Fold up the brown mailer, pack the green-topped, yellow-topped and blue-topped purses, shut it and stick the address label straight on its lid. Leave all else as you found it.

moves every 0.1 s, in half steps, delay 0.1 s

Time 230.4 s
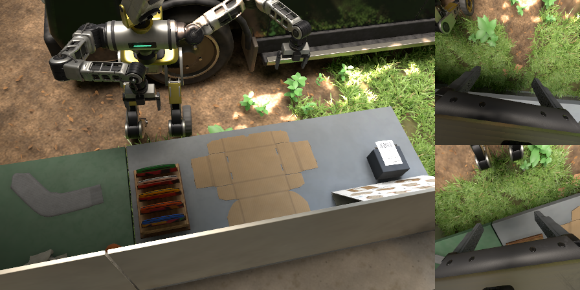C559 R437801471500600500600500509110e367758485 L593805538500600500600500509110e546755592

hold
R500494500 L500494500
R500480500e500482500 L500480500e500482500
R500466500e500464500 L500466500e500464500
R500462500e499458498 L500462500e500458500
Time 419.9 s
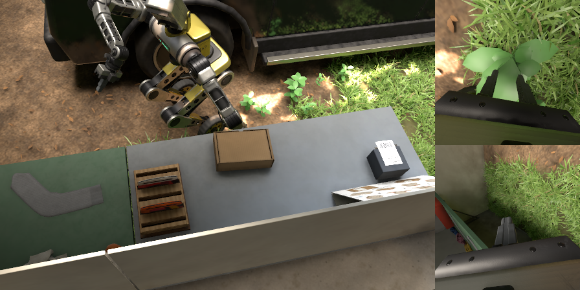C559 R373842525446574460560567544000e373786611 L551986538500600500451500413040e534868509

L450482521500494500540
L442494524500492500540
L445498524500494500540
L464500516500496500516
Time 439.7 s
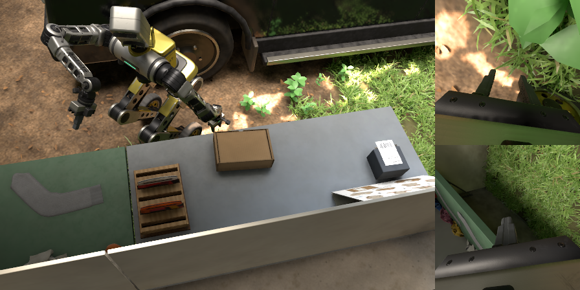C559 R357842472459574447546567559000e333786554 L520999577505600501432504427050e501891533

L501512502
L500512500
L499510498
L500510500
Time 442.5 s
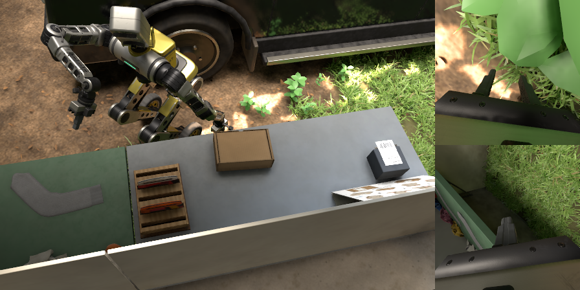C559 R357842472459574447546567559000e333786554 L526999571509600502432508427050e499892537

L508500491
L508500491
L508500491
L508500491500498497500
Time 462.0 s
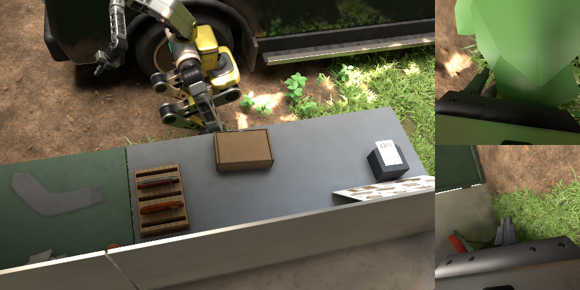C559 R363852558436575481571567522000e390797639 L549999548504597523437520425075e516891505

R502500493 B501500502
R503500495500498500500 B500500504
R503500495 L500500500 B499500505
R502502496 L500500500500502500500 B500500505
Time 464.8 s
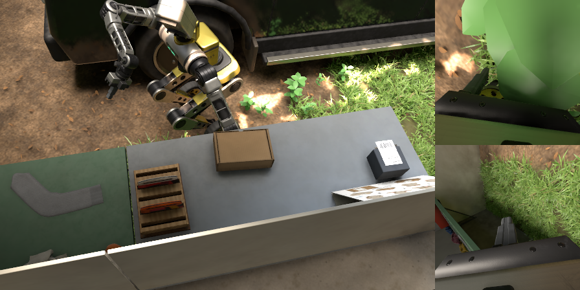C559 R384852522447575460560567544000e384797609 L550999549502598520440518422077e534886505

L492506494506508498500 B500500524
R503500497 L489508493506506498500 B500500525
L489508493506506498500 B500500525
L489508493507508499500 B500500525
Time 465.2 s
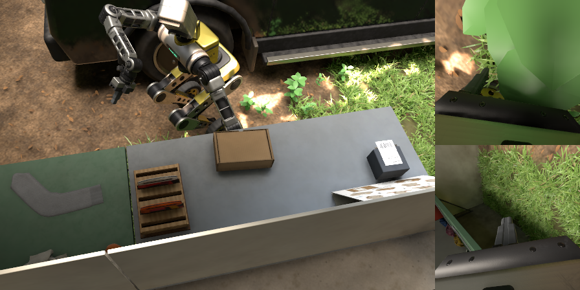C559 R392852513450575456556567549000e385797600 L551999549503598520441518421077e538885505

L489508493507508499500 B500500525
L491508492507508499500 B500500525
L491510492506508498500 B500500525
L491510492506508498500 B500500525
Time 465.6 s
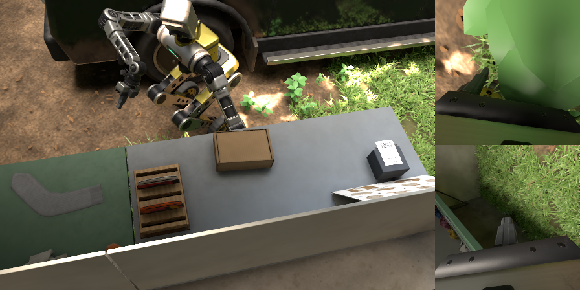C559 R398852507454575452552567553000e385797592 L551999550502598520441518421077e541884506

R500500497 L489510493507506499500 B500500525
L491510492507506499500 B500500525
L491510492507508499500 B500500525
L491510492507508499500 B500500525
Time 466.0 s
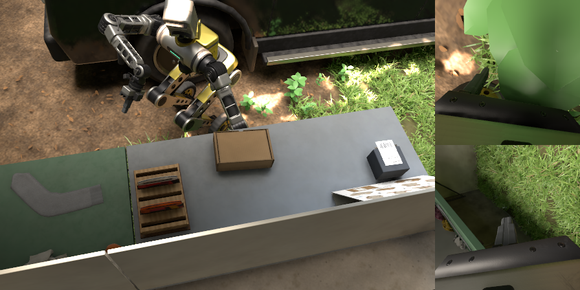C559 R406852501457575449548567557000e386798585 L550999550502598520441518421077e544883507

R500500500 L492510494506508498500 B500500524
L492510494506508498500 B500500524
L494510492507506499500 B500500524
R500500500 L495510491507506499500 B500500523
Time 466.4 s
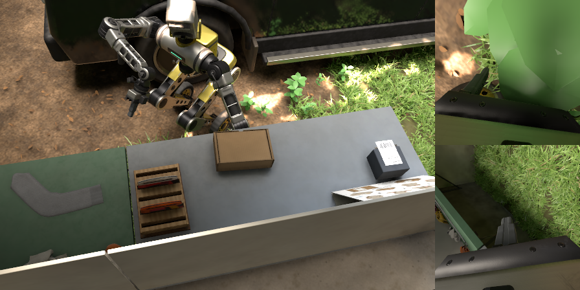C559 R413852496461575446544567560000e387798580 L550999550502598520441517421077e545883508

L495510491506508498500 B500500523
R498500501 L494510492506508498500 B500500522
L495510491506506498500e490504498 B500500522
R497500500 L496510493506506498500e498502501 B500500521
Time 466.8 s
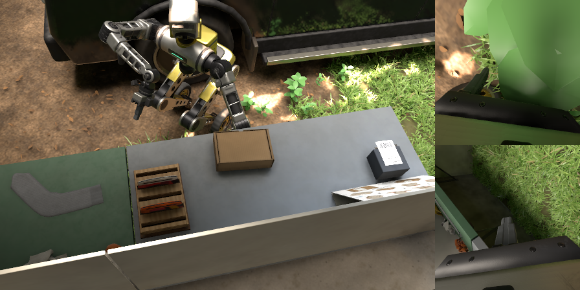C559 R421852492465575443539567563000e389797572 L550999550502598520441518421077e547882509

L496508493507506499500e498502501 B500500521
L496508493507506499500e496502501 B500500520
R498502501 L496510493504506499500e496504501 B500500519
R498502501500502500500 L496510493504506499500e494506499 B500500518
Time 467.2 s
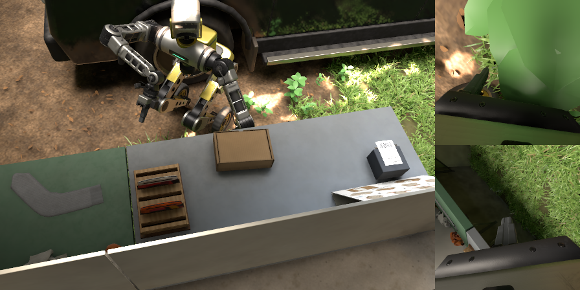C559 R427852489469575441535567566000e391797567 L550999550502598521441518422077e552881512

R497500500 L498510494504504499500e492504499 B500500518
L499508493504504499500e492504499 B500500517
R497500500 L501508494506506498500e492504499 B500500516
R497502503 L498510494506506498500e492506499 B500500515
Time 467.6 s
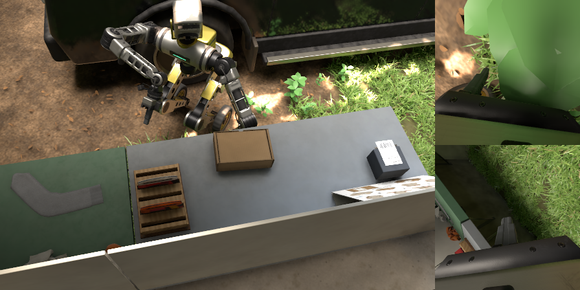C559 R432852486471574440533567567000e392797563 L550999550502598521441519422077e555880514

R497502503 L498510494504504499500 B500500515
R497500500 L501508494503504500500 B500500514
R497500500500502500500 L502508496504504499500e489504499 B500500512
R496500501 L502508496503504497500e489506499 B500500511
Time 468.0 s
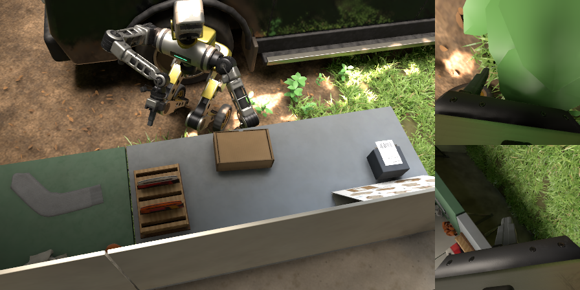C559 R436852485473574439530567568000e393797560 L550999550502598522440518422076e556880515

R496502501 L502508496503504497500e489506499 B500500511
L503508497e490506498 B500500510
R497500500 L503508497503502500500 B500500508
R496500501500502500500 L504508499502504499500 B500500507
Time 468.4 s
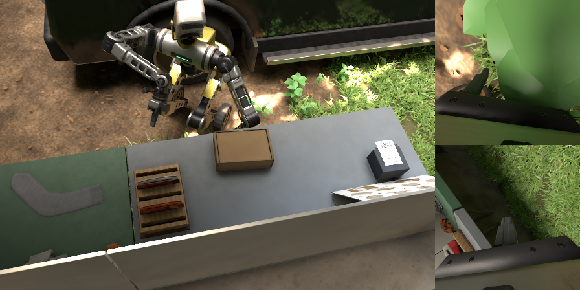C559 R439852484475574438528567569000e394797557 L549999550502598522440519422076e558880517

R496500501 L504506499 B500500506
R497502503 L504506499503502497500 B500500506
R496500501 L504506499e493504501 B500500505
R497500500500502500500 L506506501e498504504
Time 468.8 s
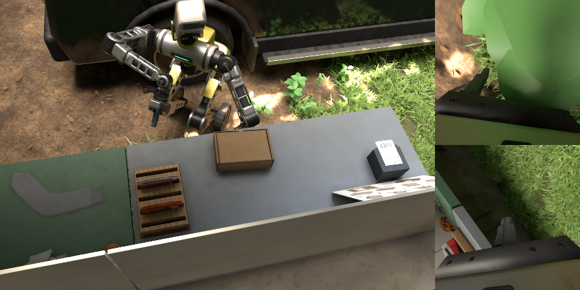C559 R440852483476574438528567569000e395797556 L549999550503597522440519423076e557880517

R496500501 L507506502502500499500e496504501 B500500502
R496502501 L506506501502502499500
hold
R496500501 L505506503
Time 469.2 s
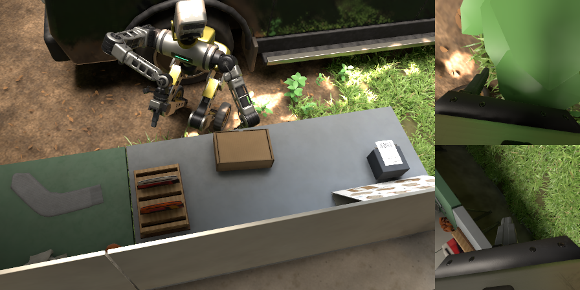C559 R440852483475574438528567569000e394797556 L549999549503597522439520423076e557880517

hold
hold
R500502500501502502500
hold
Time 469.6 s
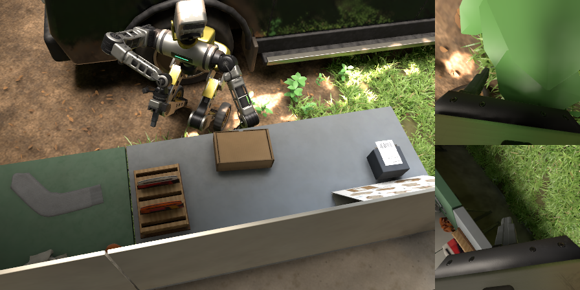C559 R440852484475574438528567569000e394797556 L549999549503597522439520423076e557880517

R502500499500500500500
hold
R500500500
R500500500 L500500500500500500500
R500496500 L500496500
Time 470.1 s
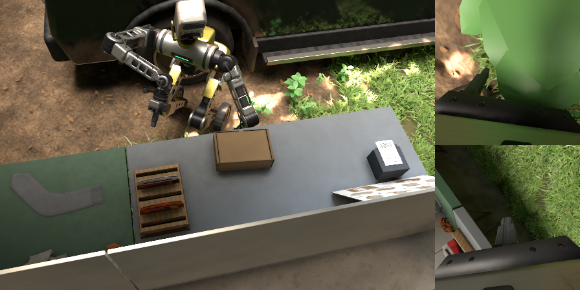C559 R440852484475575438528567569000e394797556 L549999549503597522439520423076e557880517

R502482499e502482499 L501484502e498484501
R500468500e502466499 L502468499e497468500
R500456500e500456500 L500456497e500456500
R500448500e500454503 L500448500e505448496
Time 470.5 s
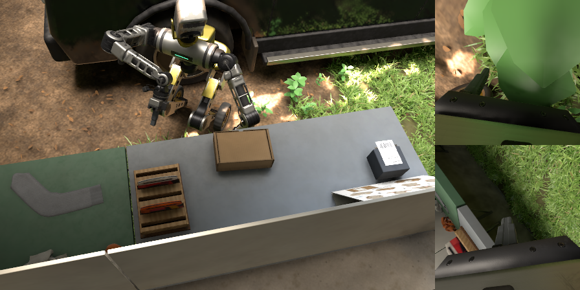C559 R440846483475574438528567569000e394791556 L549997549503597522439520423075e557873517

R500448500e500454503 L500448500e505450496
R500456500e500458500 L500456500e502456499
R500462500e499460498 L500462500e498462501
R500462500e500460500 L500462500e498462501
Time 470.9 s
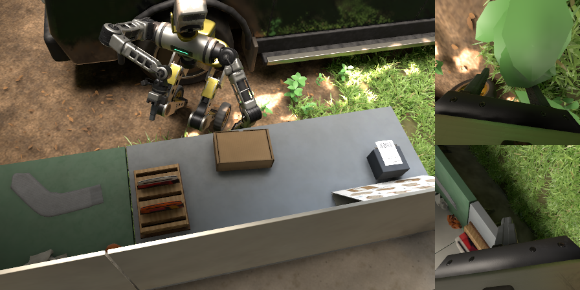C559 R440837483475575438528567569000e394784557 L549988549503597522439520423075e558865516

R500462500e500460500 L500462500e500460500
R500460500e500460500 L500460500e500460500
R500462500e500460500 L500462500e498462501
R500470500e500464497 L500470500e494468502
